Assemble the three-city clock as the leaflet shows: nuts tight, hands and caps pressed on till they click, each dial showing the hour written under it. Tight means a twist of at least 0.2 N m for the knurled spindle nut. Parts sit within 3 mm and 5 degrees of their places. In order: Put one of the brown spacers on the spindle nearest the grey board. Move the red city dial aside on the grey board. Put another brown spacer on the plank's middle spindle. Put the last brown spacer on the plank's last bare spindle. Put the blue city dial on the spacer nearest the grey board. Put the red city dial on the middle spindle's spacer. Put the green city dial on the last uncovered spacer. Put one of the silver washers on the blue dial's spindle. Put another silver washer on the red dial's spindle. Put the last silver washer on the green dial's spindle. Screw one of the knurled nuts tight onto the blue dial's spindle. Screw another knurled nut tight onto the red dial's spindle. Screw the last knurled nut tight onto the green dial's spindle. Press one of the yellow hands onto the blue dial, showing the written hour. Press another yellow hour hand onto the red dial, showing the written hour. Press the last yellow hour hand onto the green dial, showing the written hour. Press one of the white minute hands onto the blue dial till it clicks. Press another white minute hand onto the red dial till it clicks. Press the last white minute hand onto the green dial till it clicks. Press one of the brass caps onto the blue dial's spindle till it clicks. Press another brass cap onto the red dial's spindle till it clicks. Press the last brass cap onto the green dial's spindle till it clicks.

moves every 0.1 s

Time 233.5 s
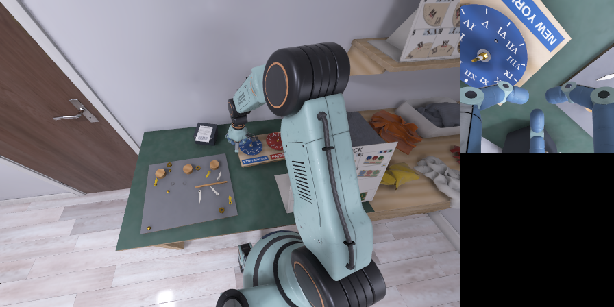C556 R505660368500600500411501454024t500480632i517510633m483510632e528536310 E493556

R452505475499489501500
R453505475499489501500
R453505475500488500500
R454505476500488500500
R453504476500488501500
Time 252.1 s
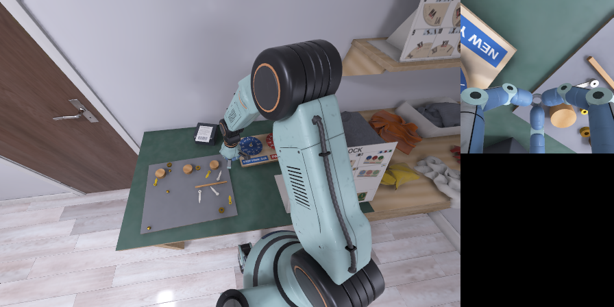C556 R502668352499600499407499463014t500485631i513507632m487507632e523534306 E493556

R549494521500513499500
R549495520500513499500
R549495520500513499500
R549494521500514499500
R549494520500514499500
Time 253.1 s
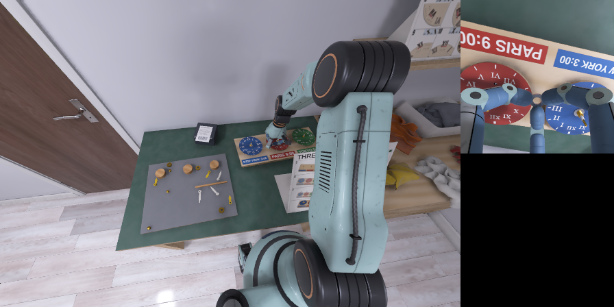C556 R557662375499600500401499513014t500485631i513507632m487507632e552536314 E493556

R549494520500513499500t500501500i497498499
R549495520500512499500
R548495521500511499500
R548495520500511499500
R549495520500511500500
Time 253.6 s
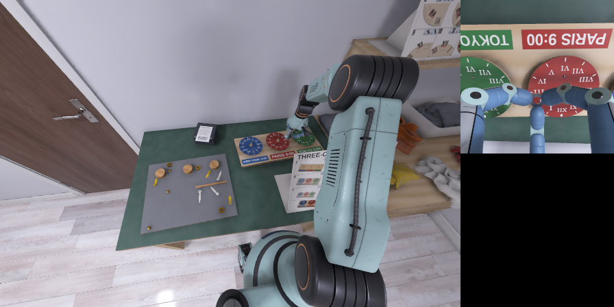C556 R584659386500600499406500535014t500484632i513507632m487507632e565543318 E493556

R549495521501510500500
R549495521501510499500m503499499
R543497518500509499500
R534501514500508499500
R520506509501507499500
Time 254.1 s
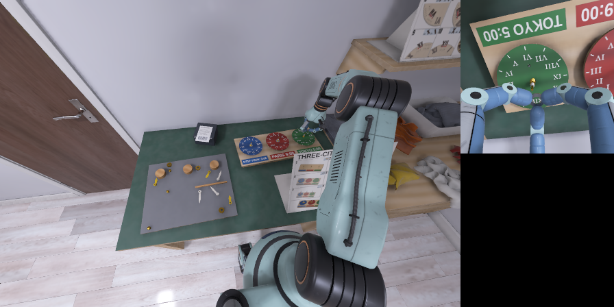C556 R606658395500600499414500551014t500484632i513507632m488507632e578556322 E493556

R508509504501506500500
R502506501t500502499
R500502500
R500501500500501499500
hold
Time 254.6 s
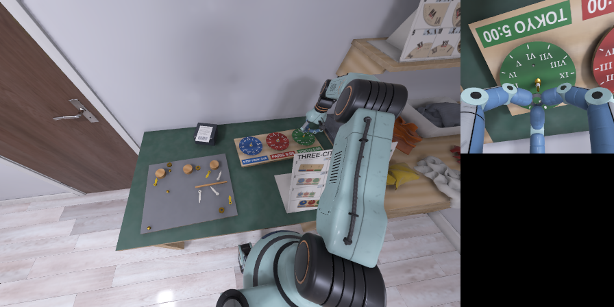C556 R607660396500600500416500555014t500484632i513507632m488507632e579559323 E493556

R499500500500500500500
R499500500
R499505500
R499510501
R499517501
R499520501
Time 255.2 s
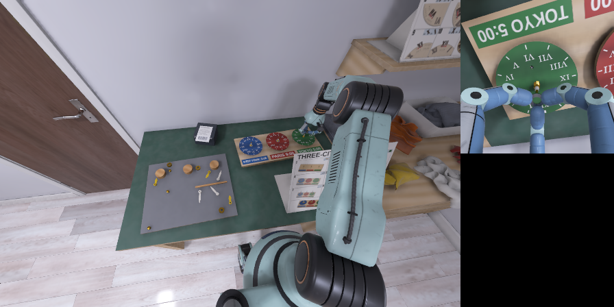C556 R607664396500600500416500555014t500484632i513507632m488507632e579561324 E493556

R500518501501500500500
R500513500
R500506500
R500502500
hold
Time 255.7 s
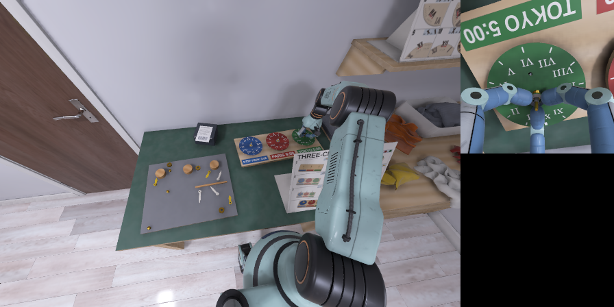C556 R607670397500600500416500555014t500484632i513507632m488507632e580564326 E493556

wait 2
R500502500
R500505500
R500506500
R500505500
R500505500
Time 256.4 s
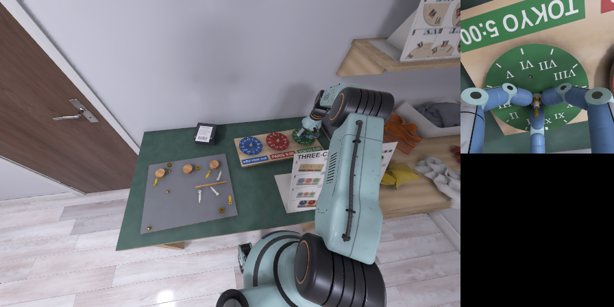C556 R607672396500600500416500555014t500484632i513507632m488507632e580565326 E493556

R500505500
hold
R500500500i497499498m502498499
hold
hold
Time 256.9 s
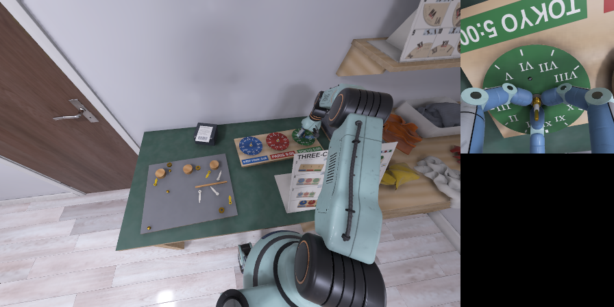C556 R607673396500600500416500555014t500484632i513507632m487507632e580566326 E493556

hold
hold
hold
Ri498498498
Rt500501499i499499499m501499499
Rt500499500i501500500m499500500
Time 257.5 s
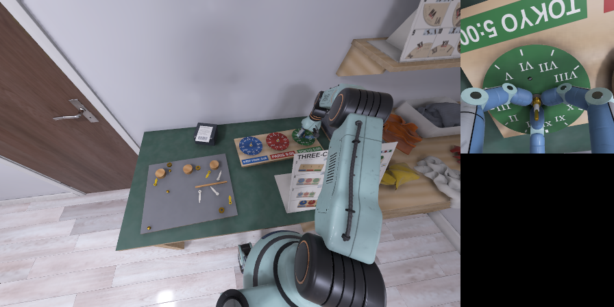C556 R607673396500600500416500555014t500484632i513507632m487507632e580566326 E493556

Rt500497500i503502500m497502500
Rt500495500i504503500m495503500
Rt500494500i505504500m494504500
hold
Ri503502501
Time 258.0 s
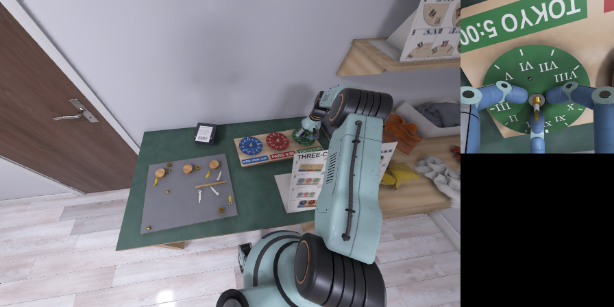C556 R607673396500600500416500555028t500478632i519511632m481511632e580566326 E493556

Rt500499501
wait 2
R500495500
R499489500t500499500
R497478499500497500500t500500499
R493468497500494500500t500501500
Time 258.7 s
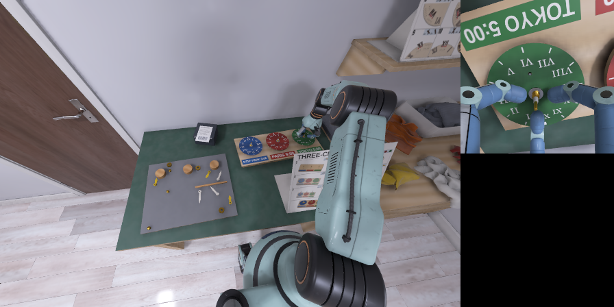C556 R606668396500600500415500553029t500477632i519511633m481511632e579562325 E493556

R478471491500492500500
R460482484499491500500
R450492481499489500500
R448499480500488500500t500499500
R449502479500487500500
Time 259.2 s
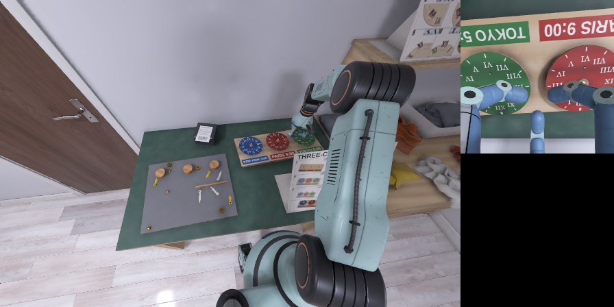C556 R585659388500600501407500536029t500478633i519511633m481511632e568546319 E493556

R449502479499487501500
R447503479499486501500
R448503480499485500500
R449503480500484500500
R449503479500484501500
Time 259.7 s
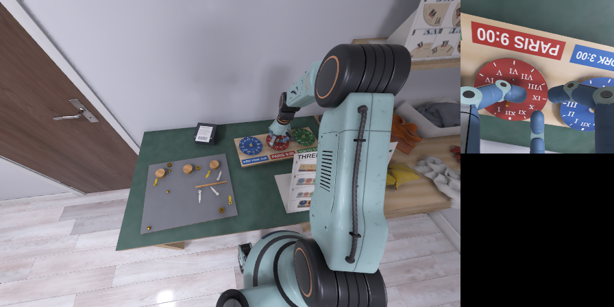C556 R557661377501600501400500509029t500477633i519511633m481511632e553537314 E493556

R448502479499483501500
R448503480499483500500
R448503480500483500500
R448503480500482501500
R448502481500482501500
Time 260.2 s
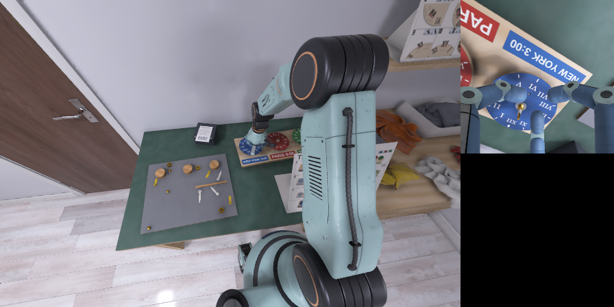C556 R528662366500600501403500476029t500477633i519511633m481511632e539533310 E493556

R447503484499482500500
R446503488499482500500
R445503491500482501500
R445503494500482501500
R444503496500482501500
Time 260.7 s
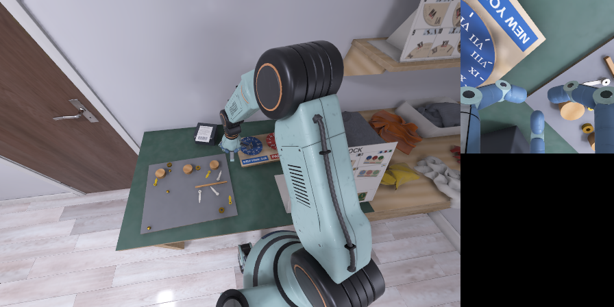C556 R498664359501600500417501444029t500477633i519511633m481511632e523536308 E493556

R445503497500482501500
R444503496500482501500
R444503496500483500500
R444503496500483500500
R445503496500484501500
